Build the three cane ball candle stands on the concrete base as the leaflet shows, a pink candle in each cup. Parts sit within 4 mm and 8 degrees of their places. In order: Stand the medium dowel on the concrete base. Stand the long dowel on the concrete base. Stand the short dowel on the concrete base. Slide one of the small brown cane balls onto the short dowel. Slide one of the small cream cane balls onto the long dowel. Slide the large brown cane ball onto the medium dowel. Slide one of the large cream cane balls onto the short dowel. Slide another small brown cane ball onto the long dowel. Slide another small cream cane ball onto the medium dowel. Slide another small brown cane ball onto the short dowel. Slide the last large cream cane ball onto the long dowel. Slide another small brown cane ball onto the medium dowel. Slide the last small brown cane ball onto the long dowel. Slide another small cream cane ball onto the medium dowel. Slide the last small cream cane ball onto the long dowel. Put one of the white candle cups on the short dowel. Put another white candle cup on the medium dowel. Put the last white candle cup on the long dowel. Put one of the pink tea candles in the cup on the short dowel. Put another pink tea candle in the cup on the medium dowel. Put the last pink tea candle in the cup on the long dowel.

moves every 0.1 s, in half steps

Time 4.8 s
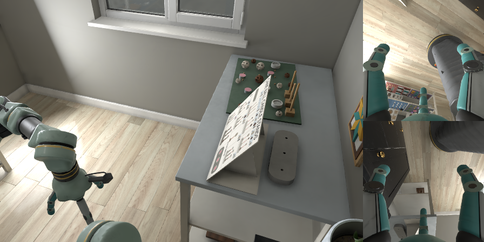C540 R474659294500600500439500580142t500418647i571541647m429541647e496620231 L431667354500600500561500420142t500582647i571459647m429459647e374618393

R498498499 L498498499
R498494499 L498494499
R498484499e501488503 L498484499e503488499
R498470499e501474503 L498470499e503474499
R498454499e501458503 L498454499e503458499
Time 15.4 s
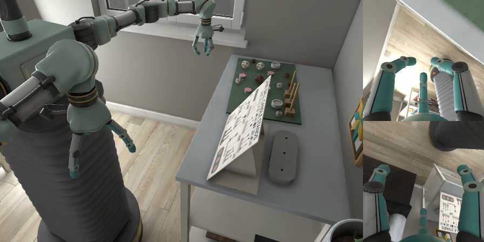C540 R449621367500600500547500588142t500418647i571541647m429541647e400583320 L532664587500600500567500426036t500526647i523487647m477487647e464604566

B510559451
B509557453
B509555455
B509553456
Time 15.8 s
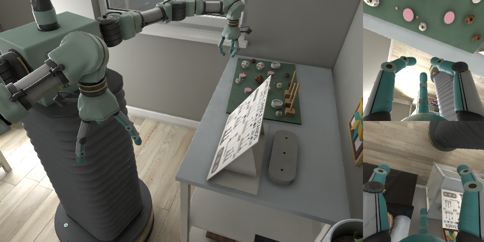C540 R452622376500600500559500581142t500418647i571541647m429541647e397583337 L564664583500600500556500417036t500526647i523487647m477487647e494604572

B508551458
B508549460
B507546462
B507544464
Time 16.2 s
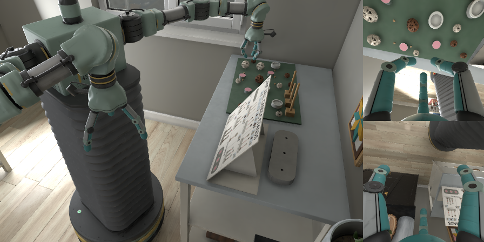C540 R455621384500600500568500573142t500418647i571541647m429541647e396583351 L592664575500600500546500411036t500526647i523487647m477487647e521604573

B506541466
B506538469
B505535471
B505532474
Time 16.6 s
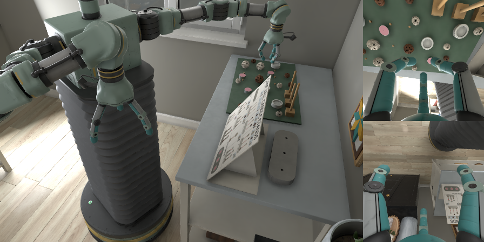C540 R459622390500600500574500567142t500418647i571541647m429541647e397583363 L612664568500600500538500407036t500526647i523487647m477487647e541604572

B504529476
B504526479
B503523481
B503519484
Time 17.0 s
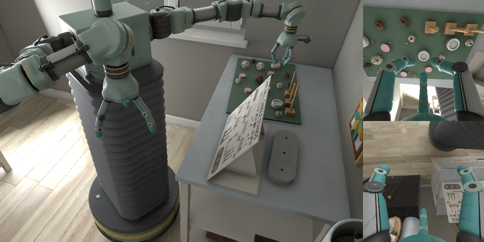C540 R461622393500600500579500562142t500418647i571541647m429541647e398583370 L626664561500600500531500405036t500526647i523487647m477487647e555604570

B502515487
B502512490
B501509493
B501506496
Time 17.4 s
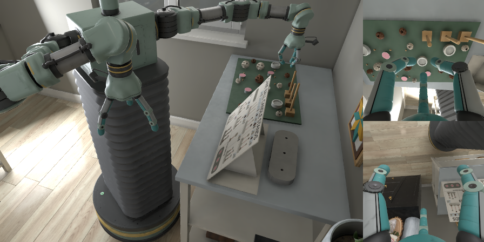C540 R463622395500600500580500559142t500418647i571541647m429541647e398583374 L633664557500600500528500404036t500526647i523487647m477487647e562604569

hold
hold
hold
hold
